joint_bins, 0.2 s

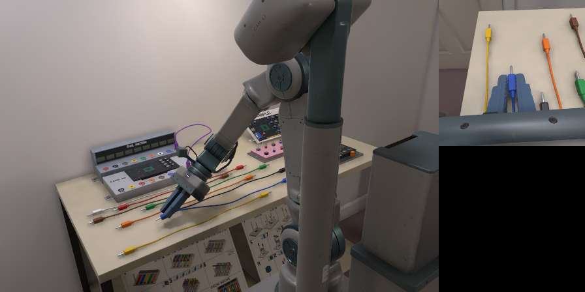R joints 1 4 7 135 66 59 47, 380 211 45, -1 79 -61, 100 4 4, 11. Torso joints 295. Base. Camera -393 517 570, 78 -49 -39, -55 -84 -5

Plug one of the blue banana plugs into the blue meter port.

127 124 127 102 94 136 147 0 128 128 128 128
